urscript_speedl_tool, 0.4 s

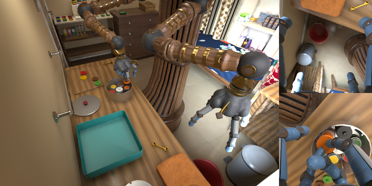R -91 668 896, 12 99 7, -89 14 -44, 19, tips 0 -64 179, 15 0 179, 0 -26 113, -14 0 179. L 336 516 383, 0 100 0, -100 0 0, 195, tips 0 110 179, 110 0 179, 0 -110 179, -110 0 179. Base. Camera 798, 1 67 74, 100 -1 0

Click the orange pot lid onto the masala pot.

speedl(in_tool([0.001, 0.001, 0.003, 0.00, 0.00, 0.00]), a=5) # right
rq_move(230) # right
set_thumb([0.000, 0.000, 0.000]) # right
set_index([0.000, 0.000, 0.000]) # right
set_middle([0.000, 0.000, 0.000]) # right
set_ring([0.000, 0.000, 0.000]) # right
speedl(in_tool([-0.001, 0.001, -0.001, 0.00, 0.00, 0.00]), a=5) # left
rq_move(0) # left
set_thumb([0.000, 0.000, 0.000]) # left
set_index([0.000, 0.000, 0.000]) # left
set_middle([0.000, 0.000, 0.000]) # left
set_ring([0.000, 0.000, 0.000]) # left
set_base([0.000, 0.000, 0.000])
